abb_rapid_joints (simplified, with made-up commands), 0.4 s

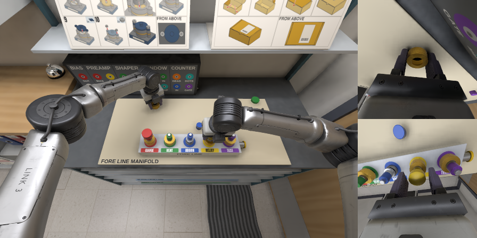R joints 78 38 -82 120 74 -94 80, 455 -126 119, 14 0 -99, 0 -100 0, 49. L joints 87 14 -109 55 99 -72 69, 670 123 31, 0 0 -100, 50 -87 0, 43. Torso joints 289. Base. Head 0 59. Camera 228 0 603, 52 0 -85, 0 -100 0
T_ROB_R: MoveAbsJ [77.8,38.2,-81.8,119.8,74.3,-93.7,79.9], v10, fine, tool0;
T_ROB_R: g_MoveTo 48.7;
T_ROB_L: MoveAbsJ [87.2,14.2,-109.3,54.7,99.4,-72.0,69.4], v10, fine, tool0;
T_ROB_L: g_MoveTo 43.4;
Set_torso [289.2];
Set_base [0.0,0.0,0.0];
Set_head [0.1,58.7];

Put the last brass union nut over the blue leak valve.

T_ROB_R: MoveAbsJ [80.3,39.1,-81.3,119.2,76.9,-94.2,78.5], v60, fine, tool0;
T_ROB_L: MoveAbsJ [89.2,15.2,-108.9,58.1,99.6,-73.3,73.1], v60, fine, tool0;
T_ROB_L: g_MoveTo 33.7;
Set_base [0.0,-0.1,0.0];
Set_head [0.0,58.7];
